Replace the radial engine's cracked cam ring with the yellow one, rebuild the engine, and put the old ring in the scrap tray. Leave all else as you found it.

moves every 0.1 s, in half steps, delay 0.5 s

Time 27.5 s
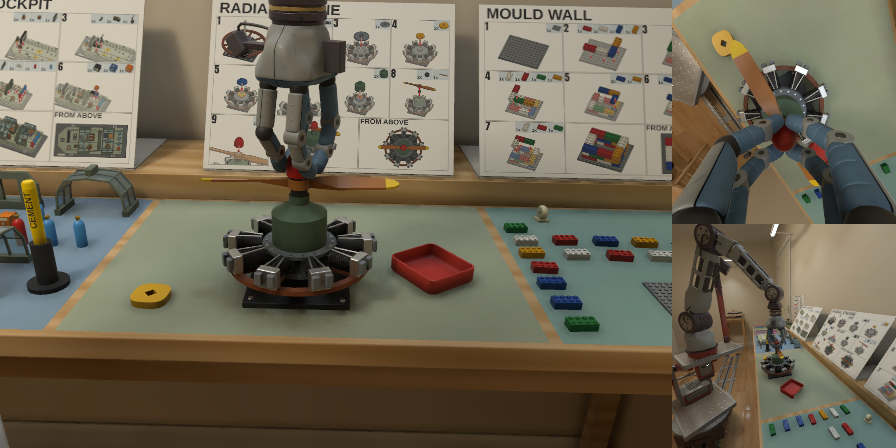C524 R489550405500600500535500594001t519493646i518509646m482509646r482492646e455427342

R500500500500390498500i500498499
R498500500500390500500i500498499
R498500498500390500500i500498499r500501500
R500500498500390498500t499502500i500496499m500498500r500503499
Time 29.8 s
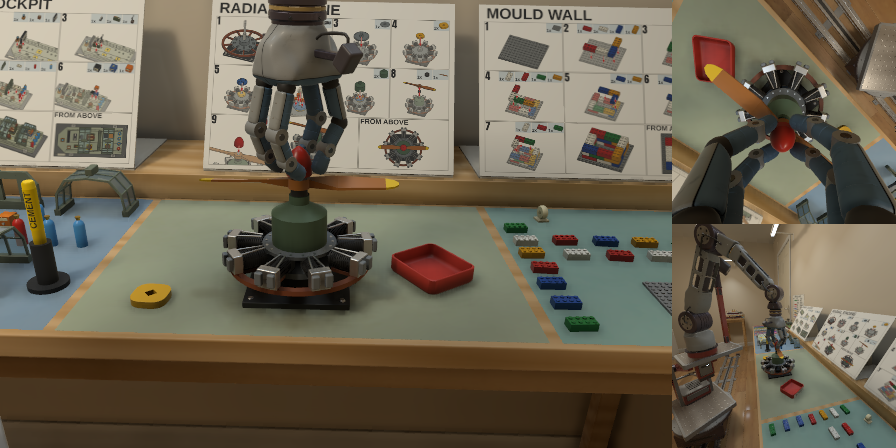C524 R489550405500600500424500435015t518484646i518515646m482515646r482485646e455427342

R500500500500608502500
R500500500500610502500
R500500500500610500500
R500500500500608500500
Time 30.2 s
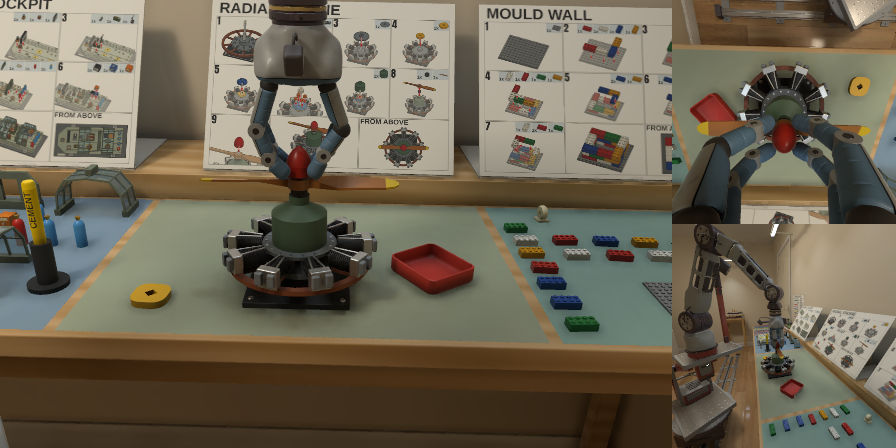C524 R489550405500600500400500506017t518483646i518517647m482517647r482482646e455427342

R500500500500608502500
R500500500500610502500
R500500500500610500500
R500500500500608500500
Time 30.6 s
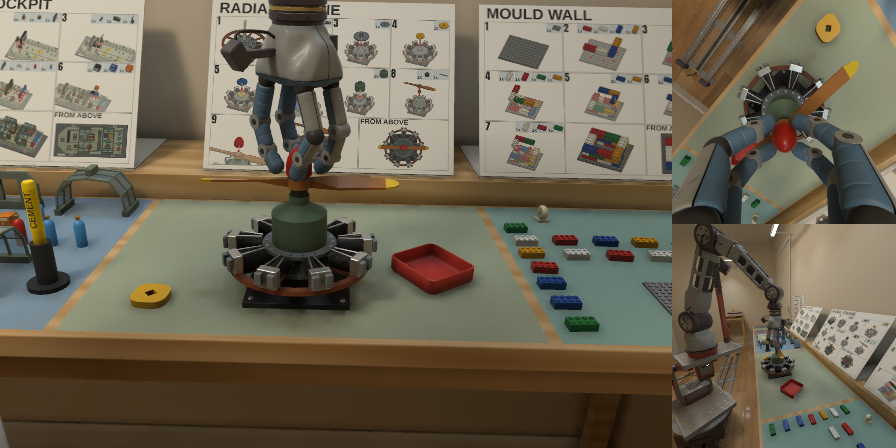C524 R489550405500600500436500577017t518483647i518517647m482516647r482483646e455427342

R500500500500608502500
R500500500500608502500
R500500500500608500500
R500500500500610500500
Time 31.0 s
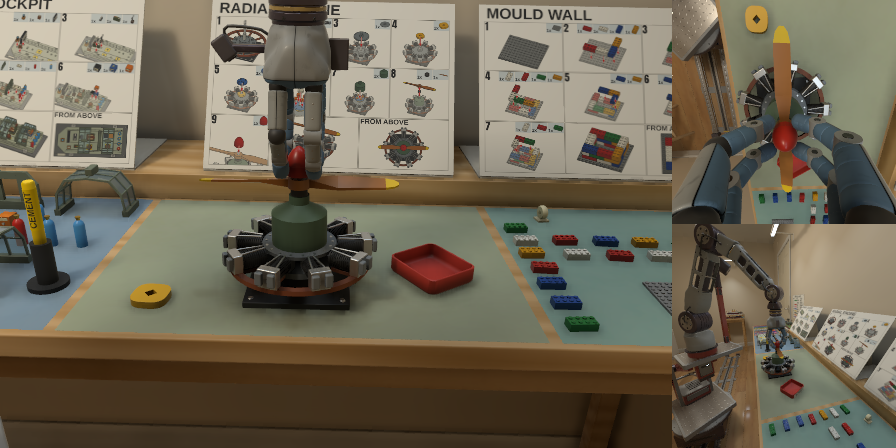C524 R489550405500600500512500599017t518483647i518517647m482516647r482483646e455427342

R500500500500610500500
R500500500500608500500
R500500500500608500500
R500500500500610502500
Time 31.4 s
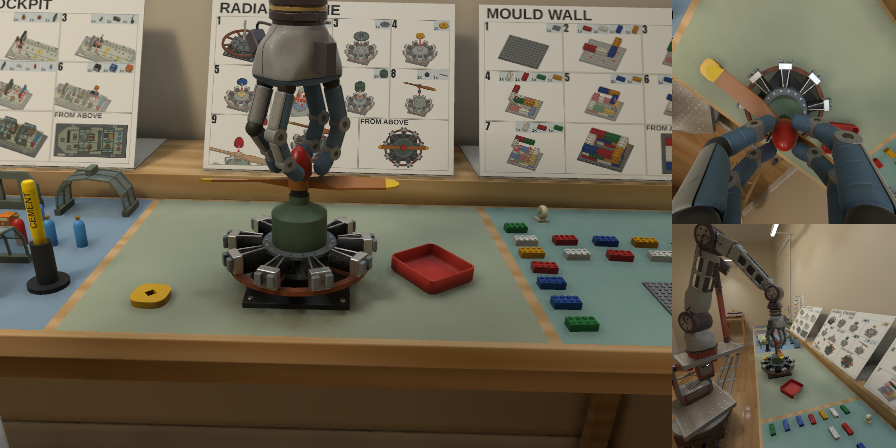C524 R489550405500600500580500560017t518483647i518517647m482516647r482483646e455427342

R500500500500610502500
R500500500500608500500
R500500500498608500500
R500498500500608500500
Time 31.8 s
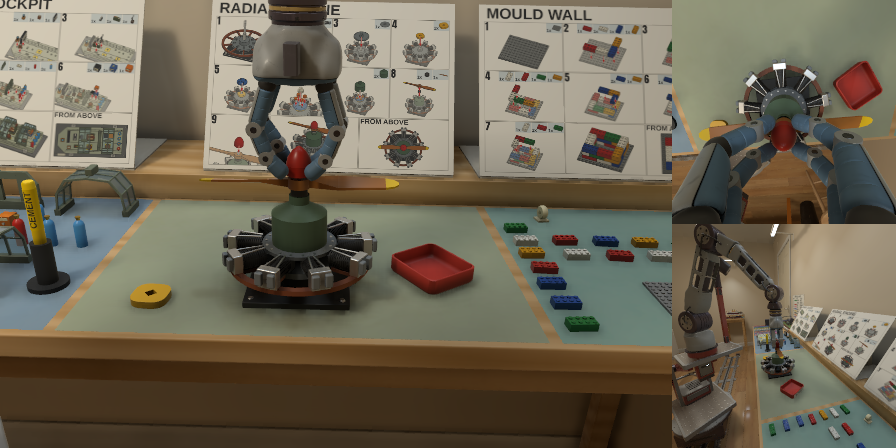C524 R489550405500600500599500483017t518483647i518517647m482516647r482483646e455427342

R500500500500610500500
R498500500500586500500
R500500502500542500500
hold
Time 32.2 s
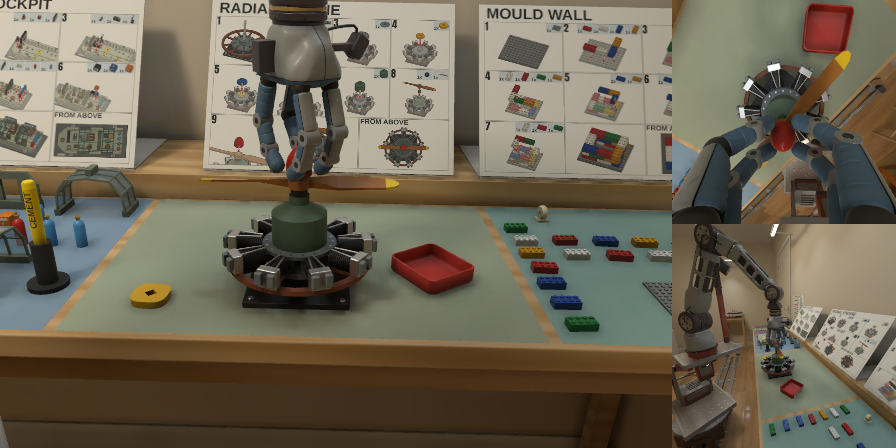C524 R489550405500600500555500417017t518483647i518517647m482516647r482483646e455427342

R500500500
hold
hold
Rt500502500i500498500m500498500r500501500
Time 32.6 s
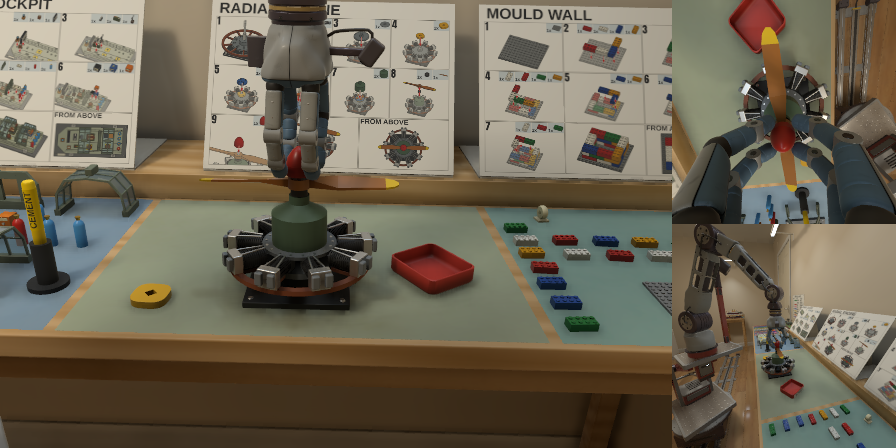C524 R489550405500600500484500401017t518483647i518517647m482516647r482483646e455427342

Rt500505500i500495500m500495500r500505500
Rt500505500m500495500
Rt500505500i500495500m500495500r500505500
Rt500501499i500498499m500498499r500502499
Rt500505498i500493497m500493497r500507497
R500500500500492500500t500507496i500490495m500489495r500511495
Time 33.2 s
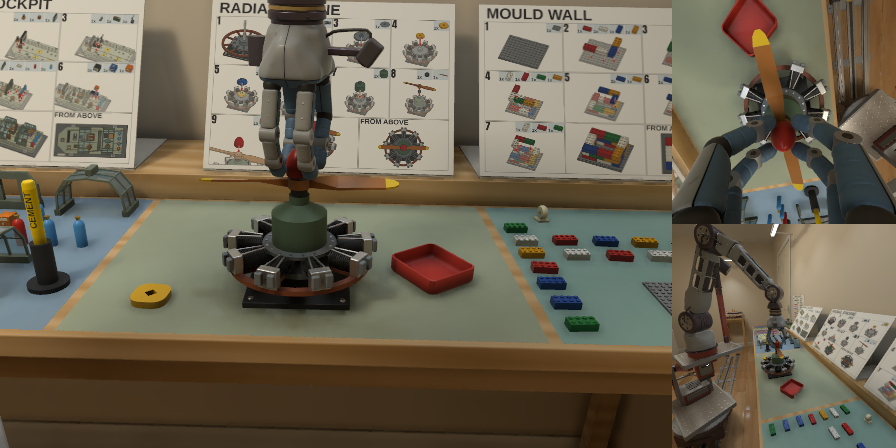C524 R489550405500600500479500402015t518484647i518516647m482516647r482484646e455427342

R500500500500454500500t500509496i500489495m500488495r500512495
R500500500500414500500m500490496
R500498500500396500500m500491495
R500498500500392500500t499508497i500487495m500489495r500512495
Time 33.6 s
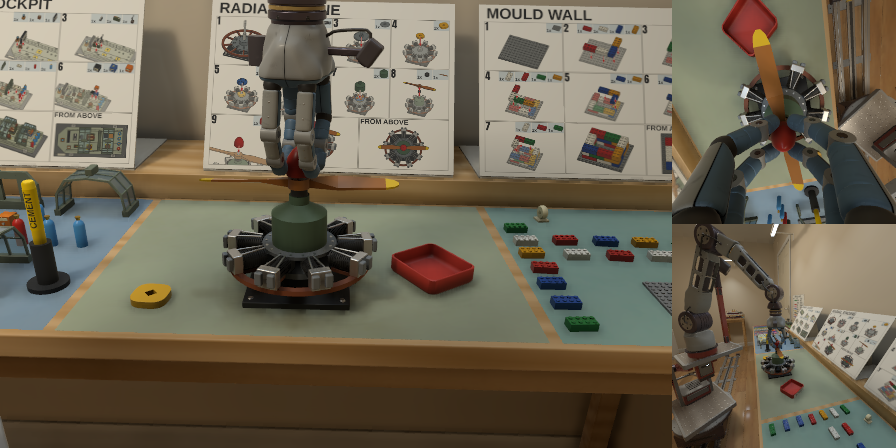C524 R489550405500600500479500402007t518488647i518511646m482511646r482488646e455427342

R500498500500390500500t499510496i500485494m500487494r500514494
R500498500500390500500t499511495i500483492m500485492r500515492
R500498500500390500500m500485493r500515493
R500498500500390500500i500484493m500486493
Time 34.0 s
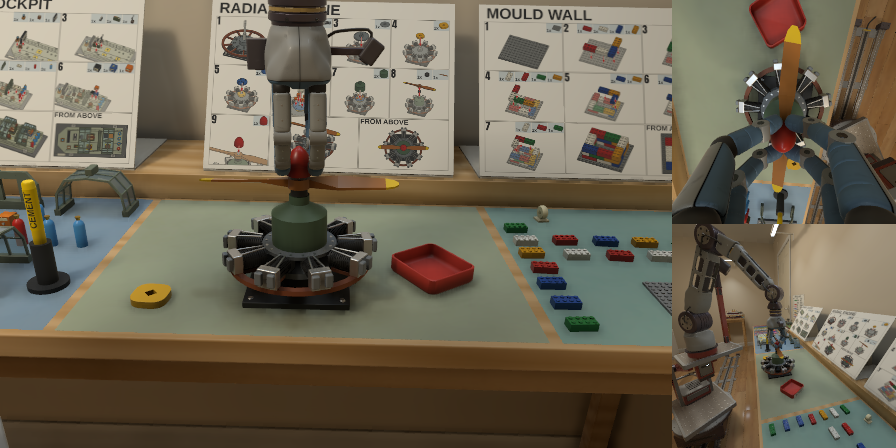C524 R489550405500600500522500402002t519491645i518509645m482507645r482491645e455427342

R500498498500390500500t499509496i500485493m500487494r500514494
R500498498500390500500t499508496i500486494r500513494
R500498498500390500500t499508497i500487494m500488495r500512495
R498498498500390500500t499507497m500489495
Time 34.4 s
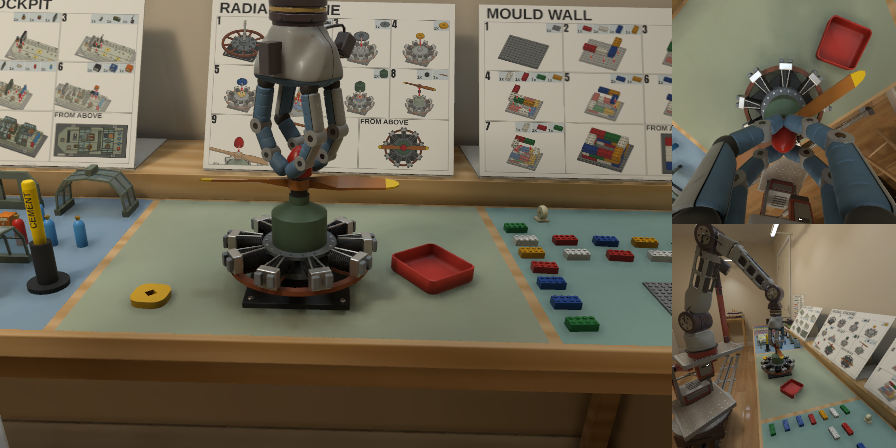C524 R489550405500600500586500449000t519493645i518508645m482506644r482492645e455427342

R498498498500390500500i500488495r500511495
R500498498500392500500t499506498i500489496m500490496r500510496
R500498498500392500500t499505498i500491496m500492497r500508497
R500498498500390500500t499504498i500492496m500493497r500507497
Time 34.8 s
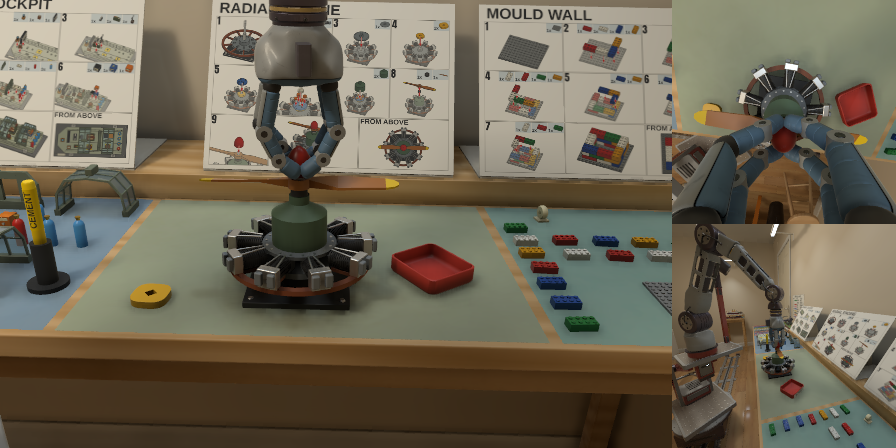C524 R489550405500600500596500528000t519493645i518508645m482506645r482492645e455427342

R500500498500390500500t499503499i500493498m500495498r500505498
R500500498500390500500t499502500i500495499m500496499r500503499
R500500498500390500500t499501500i500496499m500497499r500502499
R500500498500390500500t499500500i500497499m500498500r500501500
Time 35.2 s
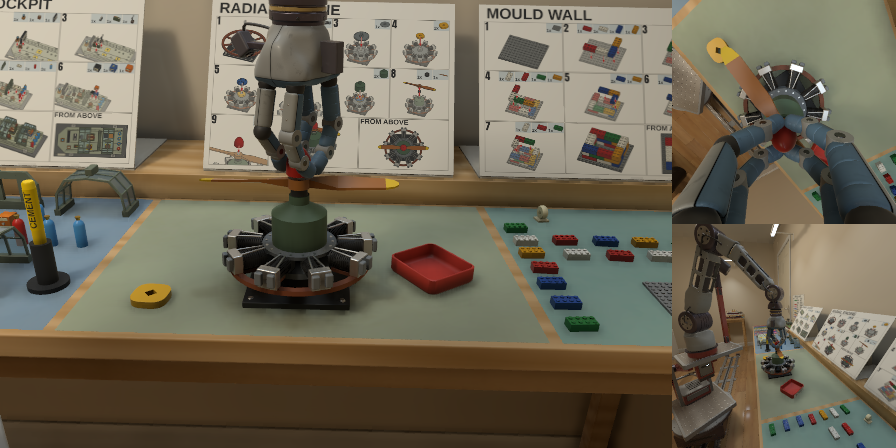C524 R489550405500600500545500589000t519493645i518508646m482506645r482492645e455427342

R500500498500390498500m500499500
R500500498500390498500t499499500i500498499
R500500498500390500500m500500499r500501500
R500500498500392500500
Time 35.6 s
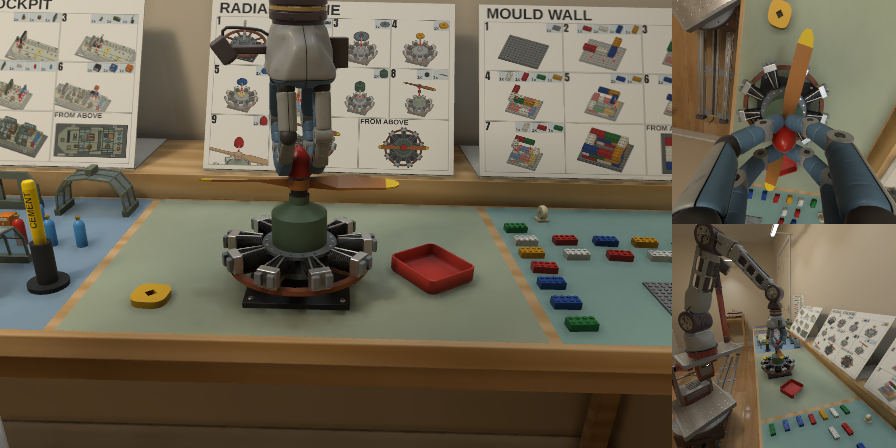C524 R489550405500600500466500594000t519493646i518509646m482507646r482492645e455427342

R500500498500392498500i500499500
R500500498500390498500r500500501
R500500498500390500500
R500500498500398500500m500501501
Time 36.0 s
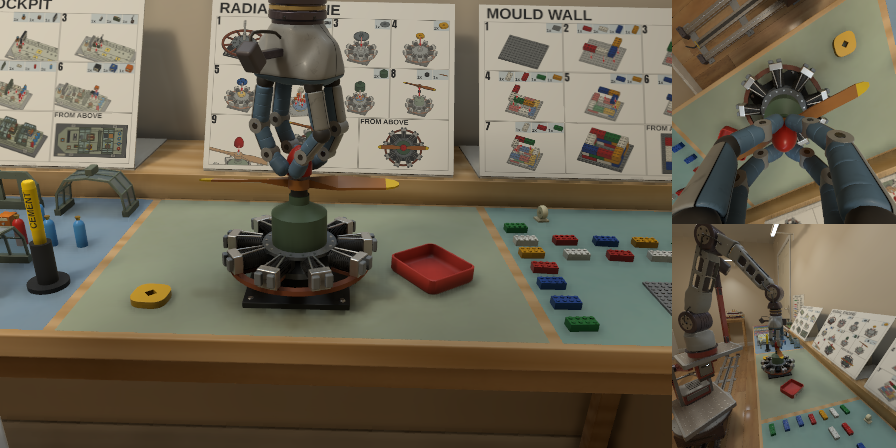C524 R489550405500600500408500539001t519492646i518509646m482507646r482492646e455427342

R500502498500436500500
R500502498500476500500r500500499
hold
hold
